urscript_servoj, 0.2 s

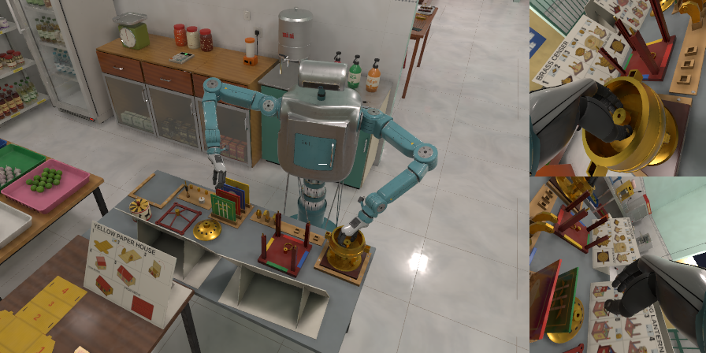R joints 41 102 -55 124 85 -16 -24, 432 -394 247, 38 -13 -92, 68 71 18, 28, tips 15 25 124, 20 68 125, 4 68 125. L joints 94 56 -116 101 77 -26 7, 503 229 126, 0 1 -100, -71 71 0, 37, tips 15 -21 124, 21 -73 126, 4 -72 125. Torso joints 316. Base. Camera 1635 196 1404, -73 -22 -64, -28 96 -1
servoj([0.7238, 1.7868, -0.9650, 2.1658, 1.4813, -0.2849, -0.4229]) # right
rq_move(181) # right
set_thumb([0.015, 0.025, 0.124]) # right
set_index([0.020, 0.068, 0.125]) # right
set_middle([0.004, 0.068, 0.125]) # right
servoj([1.6405, 0.9712, -2.0248, 1.7704, 1.3421, -0.4532, 0.1213]) # left
rq_move(158) # left
set_thumb([0.015, -0.021, 0.124]) # left
set_index([0.021, -0.073, 0.126]) # left
set_middle([0.004, -0.072, 0.125]) # left
set_torso([0.316])
set_base([0.000, 0.000, 0.0000])

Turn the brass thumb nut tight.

servoj([0.7240, 1.7868, -0.9646, 2.1663, 1.4799, -0.2856, -0.4210]) # right
servoj([1.5583, 0.9902, -1.9271, 1.8657, 0.9020, -0.5947, 0.7072]) # left
rq_move(157) # left
set_index([0.022, -0.073, 0.126]) # left
